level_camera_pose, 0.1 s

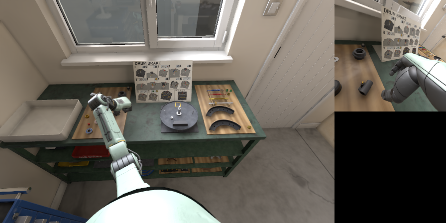R -289 696 641, -16 96 21, 73 -3 68, 34, tips 20 20 148, 20 93 150, 8 52 90, -14 48 80. Base. Head -14 48. Camera 778, 0 74 67, 100 0 0
R428674410484596521573497568034t500500500i500500500m500500500r500500500 B500500500 E500500

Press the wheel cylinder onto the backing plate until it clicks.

R419677412484596524577497564034t500499500r500500499
